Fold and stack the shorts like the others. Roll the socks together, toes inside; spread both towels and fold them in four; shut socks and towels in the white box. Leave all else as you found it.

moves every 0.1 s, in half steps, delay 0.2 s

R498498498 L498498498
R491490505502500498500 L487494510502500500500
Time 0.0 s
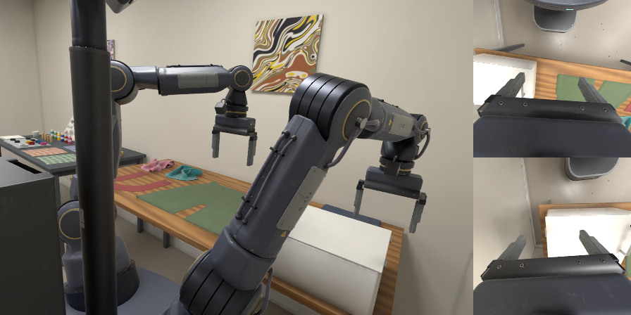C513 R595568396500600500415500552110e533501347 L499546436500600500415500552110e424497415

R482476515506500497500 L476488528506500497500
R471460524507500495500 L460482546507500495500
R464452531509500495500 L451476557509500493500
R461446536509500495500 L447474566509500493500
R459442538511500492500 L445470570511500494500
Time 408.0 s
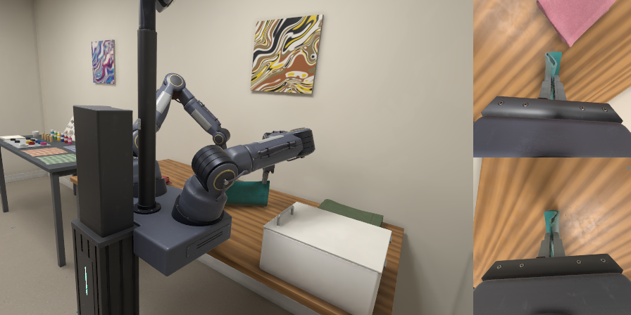C513 R542604561497598520512521403005e559534473 L484604554498598520488479597004e428494550

R503532465506498501500e521516465 L503532465506500501500
R503532463506500501500e519514465 L503534463506500501500
R503532465506500501500 L503534465508500501500
R503532465508500501500 L504532467508500499500
R503532465508500501500 L501532465508500501500
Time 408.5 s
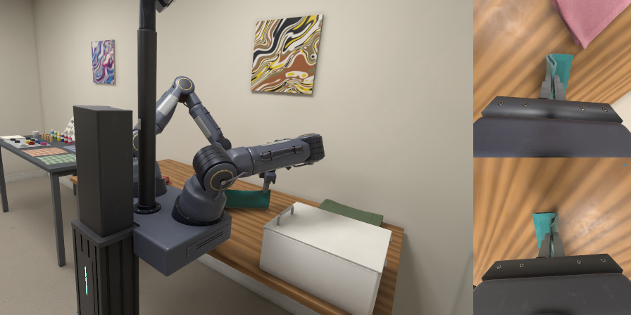C513 R543613552496597526512526404005e564537464 L485613545496596526488474596004e440497547

R503530465508500501500 L503532465508500501500
R502530469508500501500 L504530467508500501500
R502530469508500501500 L502530469508500501500
R502528469508500501500e511520466 L502528469508500501500e544526486
R502528467508500501500e511520466 L502528469506500501500e542526486
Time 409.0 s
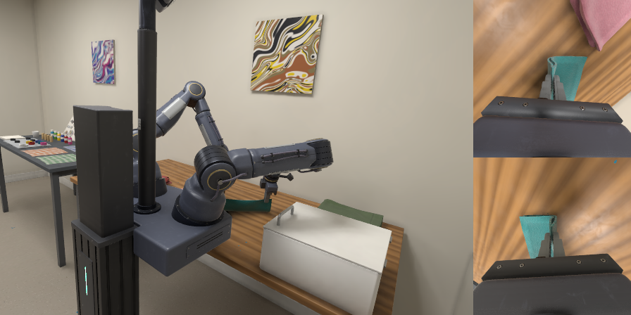C513 R544622544496594533511533406005e568540454 L486622536496594533488467594004e453501542

R502526469506500501500e510518468 L502526469506500501500e542524480
R502524471506500499500 L502524471508500501500e541522476
R502524473506500501500 L500524472508500499500
R501520476506500501500 L501522476506500499500
R501520476506500501500 L501520476506500501500
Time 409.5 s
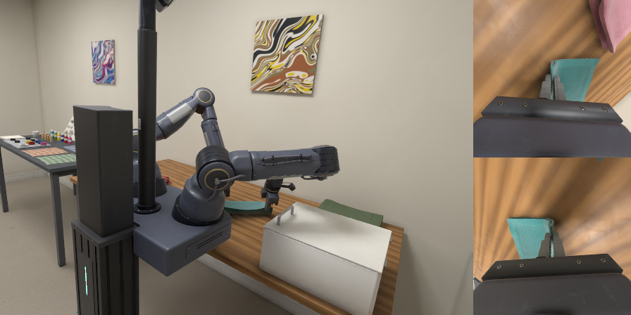C513 R545629537495592539511539409005e570544445 L487629529495592539488461591004e463508536

R499518476506500499500 L501516478506502501500
R501514478506500499500 L501514478
R499508482504500501500 L499510482504500499500
R499504490 L499506490
R497500496502500500500
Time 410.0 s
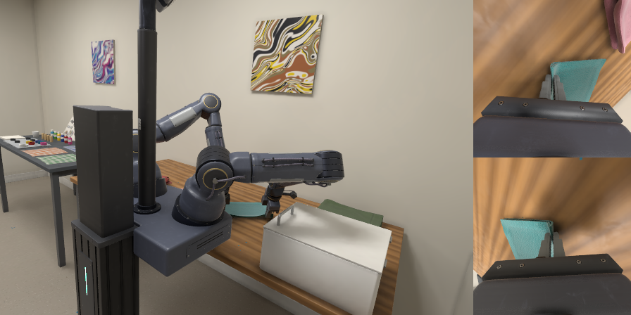C513 R546633531495590543511543411005e571546439 L488633523495590543489457589004e470512530

hold
R498498498
L498498498
hold
R498498498500500500510 L498498498500500500510
R498496498500500500506 L498496498500500500506
R499494496500500500517 L499494496500500500517
